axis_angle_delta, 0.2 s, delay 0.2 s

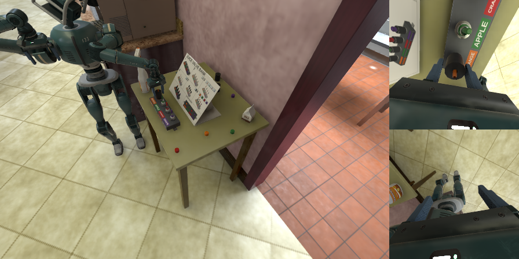R 279 -139 360, -1 0 -100, 0 -100 0, 110. L 415 413 87, 1 0 -100, 18 -98 0, 50. Base. Camera 1412 316 907, -59 21 -78, 33 94 1

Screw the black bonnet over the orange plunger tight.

right position: 0.0 0.0 0.0
left position: 0.0 0.0 0.0; rotation: -0.01 0.01 -1.00 6.3; gripper: 3.7
